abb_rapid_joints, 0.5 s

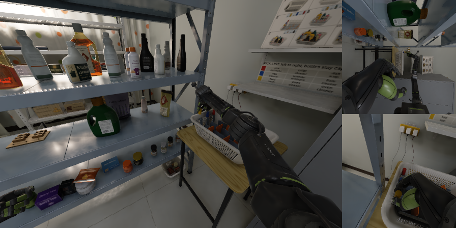R joints 86 48 -69 44 41 -75 94, 652 -587 915, 43 4 -90, 0 -100 -4, 12, tips 15 33 124, 24 58 125, 7 62 126, -10 43 56, -22 41 51. L joints 37 30 3 53 121 -108 44, 481 276 904, -47 -75 47, -65 65 40, 24, tips 15 -19 124, 16 -74 125, 7 -44 74, -10 -40 66, -21 -39 60. Torso joints 290. Base. Head -29 29. Camera 103 -44 1286, 77 -42 -48, -48 -88 0
T_ROB_R: MoveAbsJ [86.3,47.8,-68.8,44.2,41.2,-75.5,94.4], vmax, fine, tool0;
T_ROB_R: g_MoveTo 12.5;
T_ROB_R: Set_thumb [15.2,32.6,124.0];
T_ROB_R: Set_index [23.7,58.3,124.8];
T_ROB_R: Set_middle [6.6,61.9,126.0];
T_ROB_R: Set_ring [-10.1,42.7,56.2];
T_ROB_R: Set_little [-21.5,41.4,51.3];
T_ROB_L: MoveAbsJ [36.8,30.1,3.5,52.6,121.4,-108.5,44.5], vmax, fine, tool0;
T_ROB_L: g_MoveTo 24.3;
T_ROB_L: Set_thumb [14.9,-19.5,124.0];
T_ROB_L: Set_index [15.5,-73.7,124.8];
T_ROB_L: Set_middle [6.6,-44.0,74.1];
T_ROB_L: Set_ring [-9.9,-40.2,66.0];
T_ROB_L: Set_little [-21.1,-39.1,59.8];
Set_torso [289.6];
Set_base [0.0,0.0,0.0];
Set_head [-28.6,28.5];

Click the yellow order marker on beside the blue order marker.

T_ROB_R: MoveAbsJ [84.8,45.3,-68.3,34.5,40.8,-69.0,91.1], vmax, fine, tool0;
T_ROB_R: g_MoveTo 0.1;
T_ROB_R: Set_thumb [16.3,54.7,116.0];
T_ROB_R: Set_index [21.9,49.2,121.3];
T_ROB_R: Set_middle [5.8,48.5,120.0];
T_ROB_R: Set_ring [-10.3,43.0,55.8];
T_ROB_R: Set_little [-21.1,41.4,51.3];
T_ROB_L: g_MoveTo 23.9;
T_ROB_L: Set_thumb [15.0,-19.7,124.1];
T_ROB_L: Set_middle [6.6,-43.6,73.4];
T_ROB_L: Set_ring [-9.9,-40.2,65.8];
T_ROB_L: Set_little [-21.6,-39.0,59.3];
Set_base [0.1,0.0,0.0];
